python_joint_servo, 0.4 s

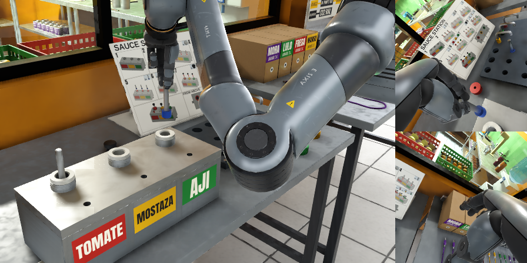R joints 12 79 31 132 74 -113 57, 432 -396 466, -1 0 -100, 90 -43 -1, 96, tips 17 -13 122, 29 106 123, 6 107 125, -18 107 121. L joints 10 52 3 133 70 -87 -3, 483 239 259, 0 0 -100, -71 70 0, 2, tips 16 -36 123, 24 -53 125, 6 -55 124, -13 -42 57. Torso joints 691. Base. Camera -67 907 543, 51 -74 -43, -82 -58 3
right.servo_j([0.202, 1.376, 0.541, 2.307, 1.291, -1.966, 0.987])
right.gripper.move(0.096)
right.move_thumb(0.017, -0.013, 0.122)
right.move_index(0.029, 0.106, 0.123)
right.move_middle(0.006, 0.107, 0.125)
right.move_ring(-0.018, 0.107, 0.121)
left.servo_j([0.169, 0.903, 0.044, 2.315, 1.219, -1.515, -0.050])
left.gripper.move(0.002)
left.move_thumb(0.016, -0.036, 0.123)
left.move_index(0.024, -0.053, 0.125)
left.move_middle(0.006, -0.055, 0.124)
left.move_ring(-0.013, -0.042, 0.057)
torso.move(0.691)
base.move(0.000, 0.000, 0.000)

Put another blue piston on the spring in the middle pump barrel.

right.servo_j([0.201, 1.377, 0.541, 2.307, 1.290, -1.965, 0.986])
left.servo_j([0.035, 0.937, 0.290, 2.201, 1.329, -1.546, -0.228])
left.gripper.move(0.000)
left.move_thumb(0.018, -0.048, 0.120)
left.move_index(0.023, -0.046, 0.122)
left.move_middle(0.006, -0.050, 0.122)
